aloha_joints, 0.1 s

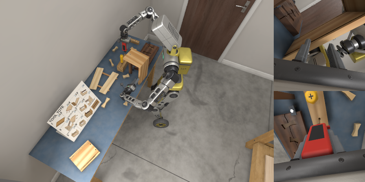R joints 124 42 -126 96 -66 77 -27, 464 -225 235, -1 0 -100, 94 -33 -1, 42. L joints 48 43 -82 79 -18 85 -67, 326 83 117, -51 -85 10, -51 40 76, 42. Torso joints 446. Base. Camera 307 1043 1473, 1 -52 -85, -100 -6 3
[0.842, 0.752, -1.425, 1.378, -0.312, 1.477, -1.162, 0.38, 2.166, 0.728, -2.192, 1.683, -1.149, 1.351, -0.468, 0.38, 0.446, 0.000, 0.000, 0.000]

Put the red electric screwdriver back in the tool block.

[0.801, 0.761, -1.351, 1.412, -0.396, 1.466, -1.477, 0.38, 2.169, 0.728, -2.190, 1.683, -1.148, 1.355, -0.468, 0.29, 0.446, 0.000, 0.000, 0.000]
